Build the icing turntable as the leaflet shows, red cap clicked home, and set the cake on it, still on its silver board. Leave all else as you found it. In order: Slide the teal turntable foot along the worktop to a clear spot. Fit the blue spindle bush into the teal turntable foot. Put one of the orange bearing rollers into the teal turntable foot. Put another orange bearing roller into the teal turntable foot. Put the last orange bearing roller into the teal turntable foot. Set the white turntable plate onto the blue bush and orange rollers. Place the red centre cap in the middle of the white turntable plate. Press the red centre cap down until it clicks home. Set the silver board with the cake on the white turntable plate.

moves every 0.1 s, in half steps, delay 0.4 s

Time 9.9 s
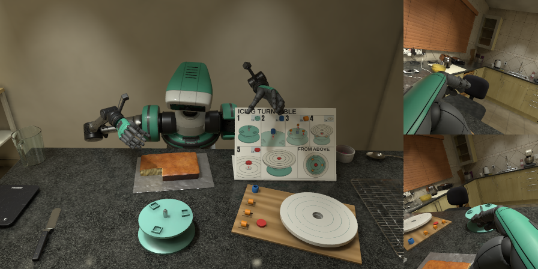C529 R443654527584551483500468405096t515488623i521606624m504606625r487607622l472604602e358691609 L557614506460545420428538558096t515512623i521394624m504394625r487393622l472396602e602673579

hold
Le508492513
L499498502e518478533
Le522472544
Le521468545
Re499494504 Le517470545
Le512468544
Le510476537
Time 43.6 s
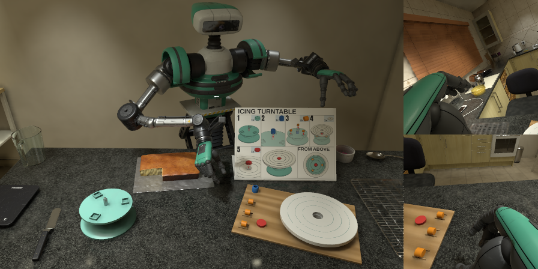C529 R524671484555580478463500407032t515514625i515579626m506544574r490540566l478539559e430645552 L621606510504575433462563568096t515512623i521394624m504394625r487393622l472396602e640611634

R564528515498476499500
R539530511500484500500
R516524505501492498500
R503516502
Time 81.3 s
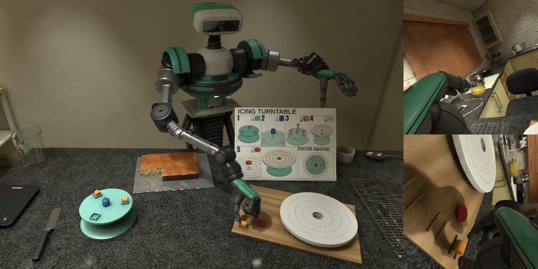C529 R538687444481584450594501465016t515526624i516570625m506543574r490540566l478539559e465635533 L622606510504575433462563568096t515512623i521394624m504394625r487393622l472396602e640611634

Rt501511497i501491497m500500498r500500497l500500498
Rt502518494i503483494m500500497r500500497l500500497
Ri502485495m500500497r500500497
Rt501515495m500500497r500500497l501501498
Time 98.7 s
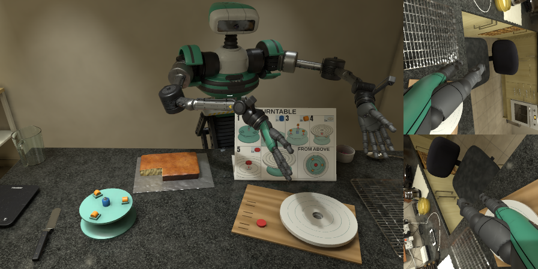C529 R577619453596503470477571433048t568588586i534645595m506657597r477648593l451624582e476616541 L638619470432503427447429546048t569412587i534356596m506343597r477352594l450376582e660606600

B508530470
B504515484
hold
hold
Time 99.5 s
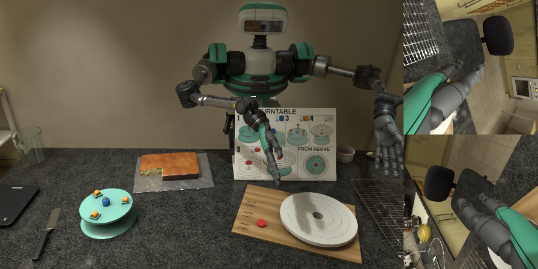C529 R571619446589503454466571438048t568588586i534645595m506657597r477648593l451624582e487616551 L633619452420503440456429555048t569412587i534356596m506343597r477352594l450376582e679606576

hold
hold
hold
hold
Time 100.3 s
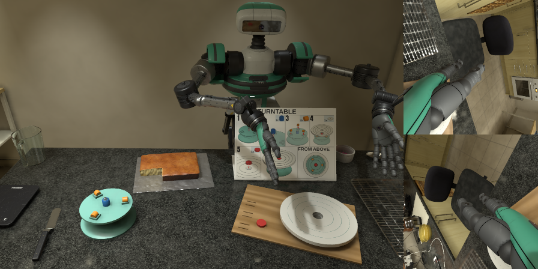C529 R570619447589502454466571438048t568588586i534645595m506657597r477648593l451624582e487616551 L633619452420503440456429555048t569412587i534356596m506343597r477352594l450376582e679606576

R494568501 L496570499
R497572500 L497574498
R497574500e501526508 L498574499
R497574500e502524507 L498574499
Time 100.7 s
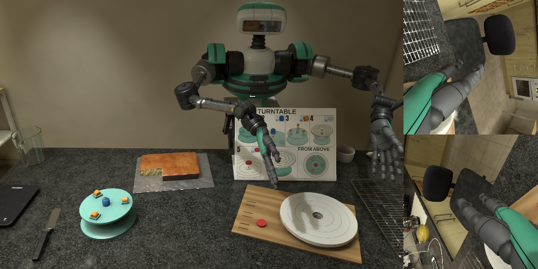C529 R570627447589503454466571438048t568588586i534645595m506657597r477648593l451624582e487620552 L633626452420503440456429555048t569412587i534356596m506343597r477352594l450376582e679609576

R496568502e502524507 L497572500
R498564503e505526506 L497566500
R499548502e506518505 L498548499
R499532502 L500532500
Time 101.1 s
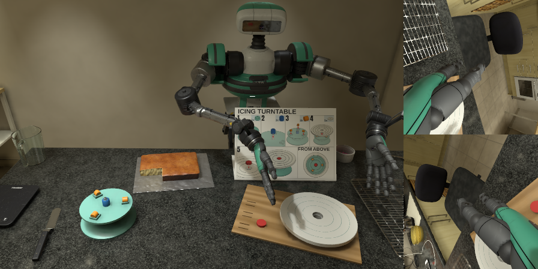C529 R569644446589503454466570438048t568588586i534645595m506657597r477648593l451624582e487625554 L632643451420503440456429555048t569412587i534356596m506343597r477352594l450376582e678615576

L500516500
R499504502
L499498502499500502500
hold
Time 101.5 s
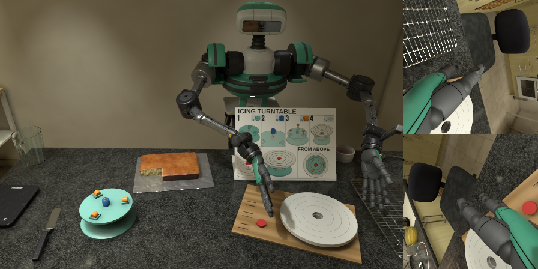C529 R569652447589503454466571438048t568588586i534645595m506657597r477648593l451624582e488629555 L632652451420503440456429555048t569412587i534356596m506343597r477352594l450376582e676620575

hold
hold
hold
hold
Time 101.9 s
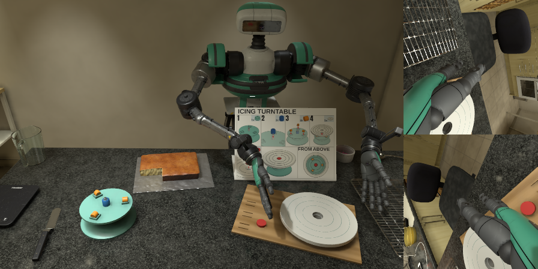C529 R569653447589503454465571438048t568588586i534645595m506657597r477648593l451624582e488630555 L632653452420502440456429556048t569412587i534356596m506343597r477352594l450376582e676621575

R500498500
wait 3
R501504498i499496504m500492510r501494508l501496505 L500506500i499503503m500506507r500506508l501504505
R501510498i498491510m500485516r502488513l502491510 L500514500i499508508m500512513r501512513l503509510
R503520500i499491509m500485516r502488513 L502526501i499508508m500512513r501512512
R503526500i499494505m500485512r501489510l502490509 L502534501i499506505m500515513r501511509l503510509
R503530500i499495503m500494504r500495504l501496504 L502540504i499505503m500506505r501505504l501505505
R503530500i499495503m500494503r500496503l501495504 L500538503i499505503m500505503r501508506l501506505
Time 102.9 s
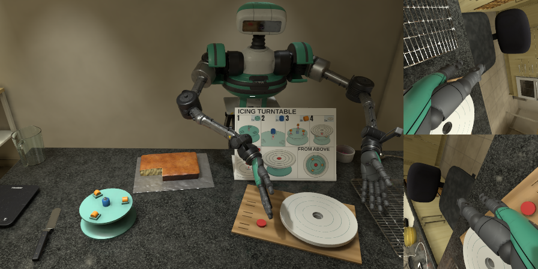C529 R569653446589503454465571438044t568588586i534642599m505653603r477645597l451622585e489630555 L632654451420502440456429556044t569412587i534359600m506346602r477355598l451378585e675621575

R501530498i499496502r501494504l501495504 L500538503i501492492m500501500r500502501l500501500
R501528498i501509492m500497502r500499500l500500499 L500536503t498499499i501493493m500504503r500504503l500501501
R501526498t498501500i501509492m500495504r500498501l501499501 L500532503t498498499i501496496m500508506r501507504l501504503
R502522501t496503499i501506495m500493505r501495503l501498502 L499528502t497498499i500501500m500510506r501509506l502506504
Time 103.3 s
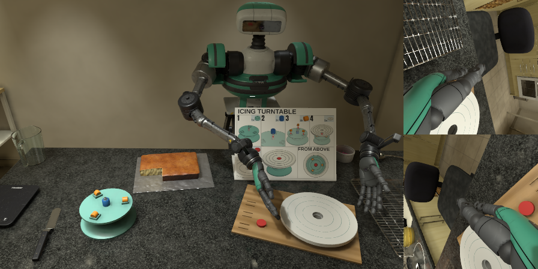C529 R570659446589503454466571438029t568588586i532628612m505636617r479632610l454612595e491632555 L632661452420502440456429556031t569412587i532372612m506361615r479368609l454389595e674625576

R504518501t496503499m500493504l501496503 L496520499t495497499m500508505r501508505
R503516500t496503498i500501498m500495502r501494504 L496518499m500507503r501508504l501503502
R504516501t496502499m500495502r501494503 L497516500t496497499i500496496m500506503r501505502l501504502
R504516501t497502499i501503497m500495502l501498501 L496516502t505504501i500499498m500492496r499492495l499497498
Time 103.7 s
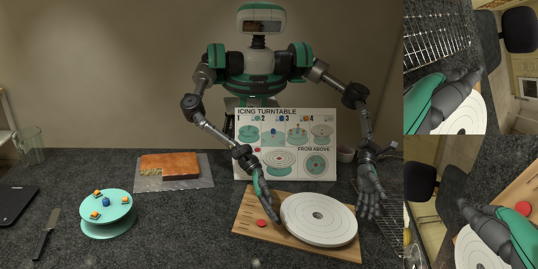C529 R570665446589503454465571438026t567589586i532630611m505630621r479628612l455609597e493634555 L632668452420502440456429556025t567411586i532371611m506369621r480377616l455394599e672630576

R506514502t497502499i501504496m500495502r500496502e507500498 L494512501i500499498m500490495
R506510502t507496502i500500499m500511494r499507496l500501499 L494508498
R507506500i500500499 L493508500
R507504500t506495502i500500499l499502499 L491504498e498494496
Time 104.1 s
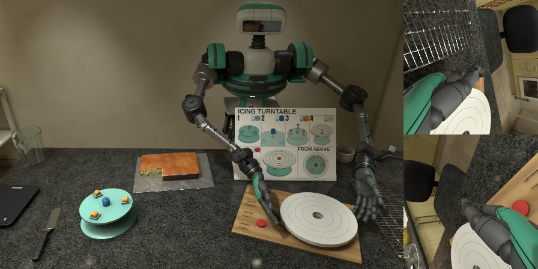C529 R571668446588503454465571438018t562592585i531628612m505623625r481619617l456605599e494636555 L631672452420503440456429556020t563408585i531373612m506374623r481382618l456398601e671632576

R509502502i500501498r500502499 L489504502
R512500501i500501498 L487502500
R513500500i500503497 L487502500l498499499
R513500500i500502498 L486500499
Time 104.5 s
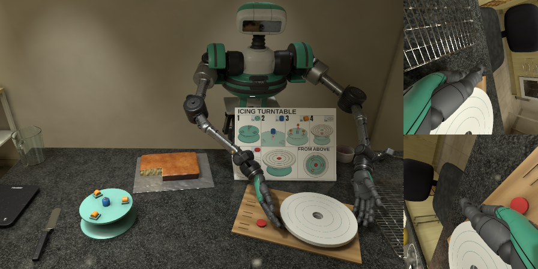C529 R572670446588503453465571438025t568589587i531625614m505633619r480626613l456606598e496636555 L630673452420503440456429556027t568413586i531375614m506366619r480374613l456394599e670632575

R509500502i501503497 L488500499l497499499
R509498502i501502498 L491500498
Ri501504497 Ll497499499
Ri500502498 Ll497499498
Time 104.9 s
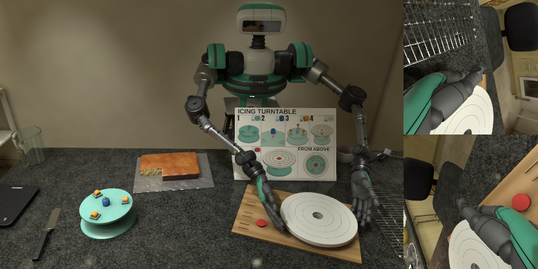C529 R575670446588503453465571438026t568587587i531623615m505634619r480627613l455607598e498636555 L628674452420503440456429556027t568413586i531375614m506366619r480374613l457394599e669631574

Ri500503497l500499500 Ll496499498
Ri500504496r500498501 Ll496498498
hold
R500496500 L496500502
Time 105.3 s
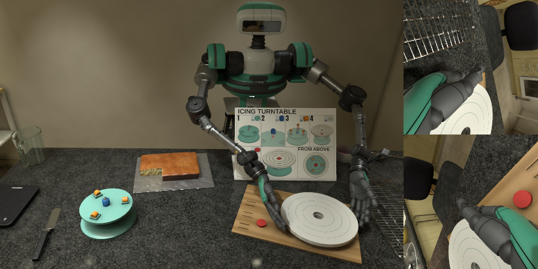C529 R576670446588503453465571438025t568587587i531622616m505634619r480627613l455607598e498637555 L627673452420503440456430556027t568413586i531375614m506366619r479373613l456394599e669631573

R500492500r500498502 L498496503r501501501
R500482500 L499486502
R500470500i501503497 L499472502
R499458502i501504497r500497502l501499501 L499456502r501502502
R498448503i501503497 L499444502r501503503
R498438503500502500500i500504497e482478494 L496434502
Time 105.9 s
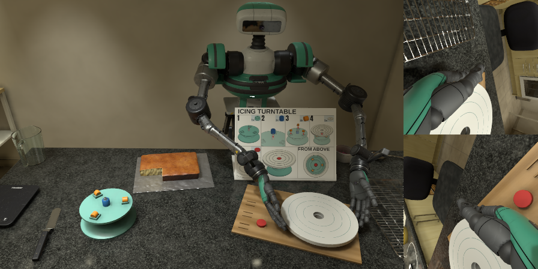C529 R576670446588503453465571438026t568587587i531623615m505634619r479628613l455607598e498636555 L626673452420503440456430556027t568413586i531375614m506366619r479372612l455393598e670630573

R496426502i500502498r501498501l502498502e480472493 L494424501r502504503l501501501e517446497
R494420501i500504497e480468493 L492418501498502499500
R493414502i501503497e482468494 L492414501r502504502l502502502
R492416504i501503497e482468494 L489416504r501505502l502502502
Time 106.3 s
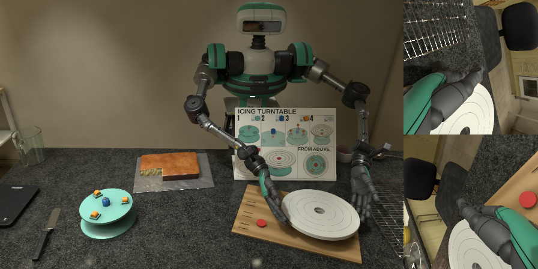C529 R575661446588503453465571438026t568587587i531623615m505634619r479626614l454607597e495634554 L626665452420503440456429555027t568413586i531375614m506366619r479371613l452392596e673623573

R489416504i501504497r500499500e482468494 L488414503500502500500l503502502
R482424504500502500500i500503497e480472497 L479424502
R471434506500504500500i500503497e473476503 L467432501500504500500
R460444508498506499500i500503497l501498501e467480508 L457444501500506500500
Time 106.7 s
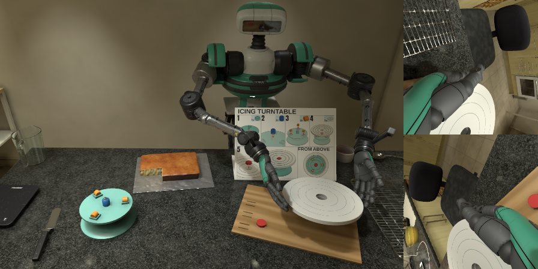C529 R574643446588503453464571439026t569587587i531623616m505634619r480626614l455607598e491627553 L625647452420502441456430556027t568413586i531375614m506366619r480374614l453393598e676613574

R450452510498506499500i500503497 L448450499500506500500r501502501
R446456512500506500500i501503497 L443454500500506500500
R444458511501506498500i501504496r500500501 L443458500500506500500r500501501
R447460511r499500500 L447458501499506502500l501501500
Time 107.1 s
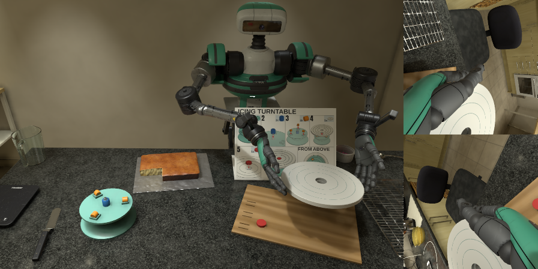C529 R570631447587503451463571440026t569587587i531623616m505634619r480625614l455607598e485622553 L621635452419503442457429557027t568413586i531375614m506366619r480375614l455394599e676608573

R453462510500504500500i500503497 L452462502499506502500
R461470509500504500500r500499500 L459468502l501500500
R472476507498504499500i500504497 L472478501498504499500
R485486504r501499501 L484486501
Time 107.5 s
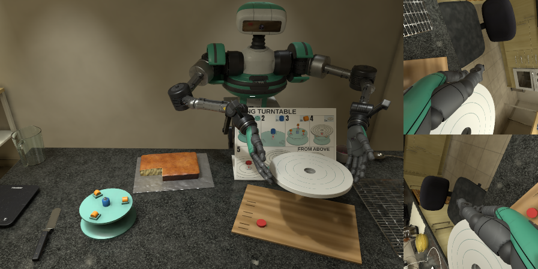C529 R558622449585503447461571441026t569587587i531623616m505634619r480626614l455607598e477620557 L609626451416503446460429558027t568413586i531375614m506366619r480374613l455394599e672605569

L494494501
Ll500501500
Ri501502498r501499501 Lr501503502
R500498503i501503497
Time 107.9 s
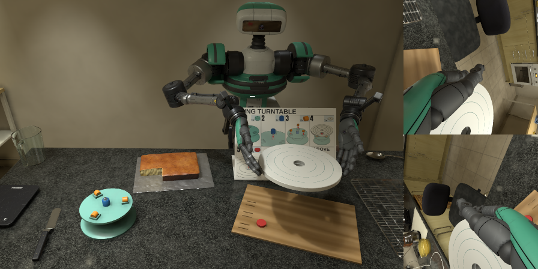C529 R551617450583502445460571442026t569587587i531623615m505634619r479626613l455607598e473618559 L602621451414503448462430560027t568413586i531375614m506366619r479373613l456393598e670603567

Ri501503497 Ll500499500
hold
Ri500503497l500498502 B500498500
Ri500503497 Ll500501501 B500496500
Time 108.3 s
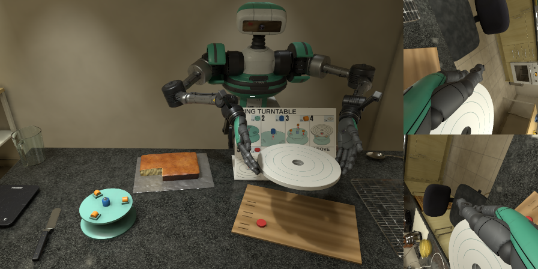C529 R551617450583502445460571442026t569587587i531623616m505634619r480627613l455607598e473618559 L602620451414503448462430560027t568413586i531375614m506366619r480373613l456394598e669603567

Ri500503497 B500494500
Ri501504496 B500493500
Rl501498501 L496496502 B499491500
Ri501503497 Lr501504503 B499490500
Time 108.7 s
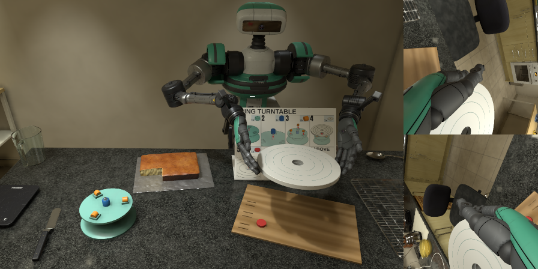C529 R550617450583503445459571442025t569587587i531622616m505634619r480626614l455607598e473618559 L601621451414503448462430560027t568413586i531374614m506366619r480373613l455392598e669603567

B499490500
R500496503i500504497l501498501 B500490500
Rr500499500 B500489500
Ll500501500 B499489500
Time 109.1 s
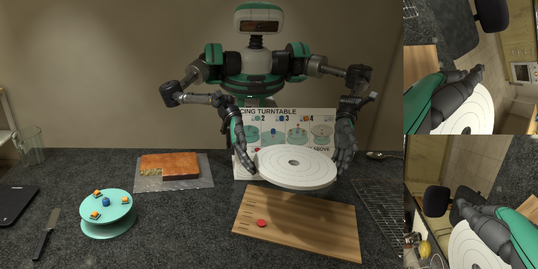C529 R547617450583503445459571442026t569587587i531623616m505634619r480626614l455607598e469618559 L598621451414503448462430560027t568413586i531374614m506366619r480373613l455393598e665603567

Lr501503502 B499489500
Ri501503497 B499490500
R502496504500500500500i501504497 B500491500
Ri500503498l502498501 Lr501504501 B500492500
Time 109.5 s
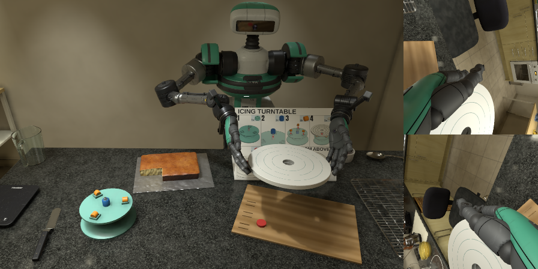C529 R542617450583503445459571442026t569587587i531623615m505634619r480626613l455607598e465618559 L594621451415503448461430560027t568413586i531374614m506366619r480374614l455393598e661603567

Ri500504497 B500493500
Ri500502497 B500495500
Ll501500501 B500497500
R500496503r500500501l501498502 Lr500502502
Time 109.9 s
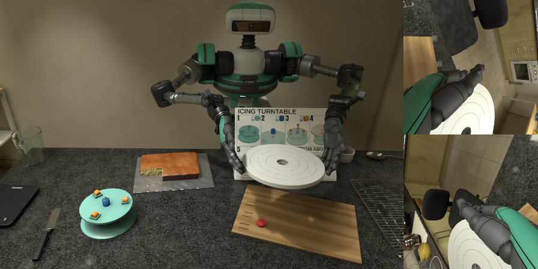C529 R538617450583503445459571442026t569587587i531624615m505634619r480626613l455607598e461618559 L589620451414503448461430560027t568413586i531374614m506366619r480374614l455394598e657603567

Ri501504497 B499499500
Ri501503497 Lr501502502 B499498500
Ri501504497r500499500 Lr501502502 B500496500
Ri500502498 Ll500501500 B500495500
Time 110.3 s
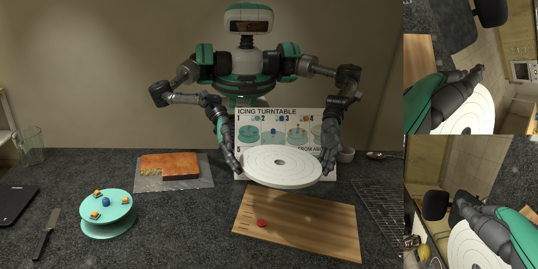C529 R537617450583503445459571442026t569587587i531623616m505634619r480626613l456607598e460618559 L588620451414503448462430560027t568413586i531374614m506366619r480375613l455393598e656603567

Ri500503497l500497501 B500493500
Ri500502498 B499492500
Ri501504497 B500491500
Ri501503497l501499501 B499491500
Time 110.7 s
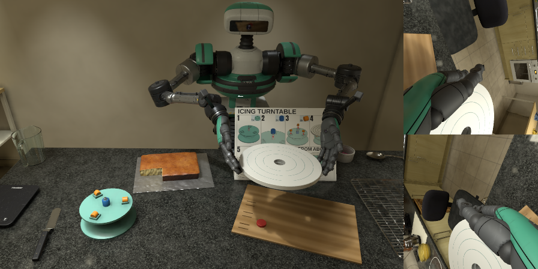C529 R536617450583503445459570442026t569587587i531623615m505634619r480626613l456607598e458618559 L587620451414503448462430560027t568413586i531374613m506366619r479373613l455393599e654603567

Ri501504496 Lr501504502 B500490500
Ri500503497 B499489500
Ri500504497 B500489500
Ri500503497 B499489500
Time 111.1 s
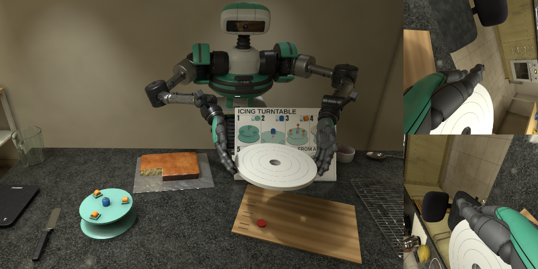C529 R532617450583503445459571442026t569587587i531623615m505634619r479627613l455606598e455618559 L583620451414503448462430560028t568413586i531374613m506366619r479373613l455394598e651603567

Ri501504497 Lr502503502 B499490500
Ri500503497r501499501l501498502 B499490500
Ri501504497 B500491500
Ri500502498 B500492500
